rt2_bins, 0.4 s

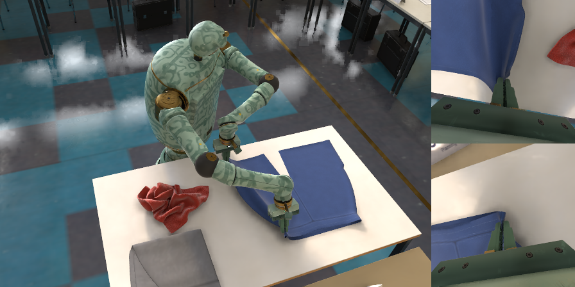R 657 -348 850, 25 -18 -95, -71 -70 -5, 5. L 305 -137 878, 1 2 -100, -72 -70 -3, 3. Base. Camera 738 -1258 2150, -28 65 -70, 90 43 4

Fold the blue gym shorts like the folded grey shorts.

0 131 131 138 124 129 128 255 138 138 154 121 136 128 255 128 128 128
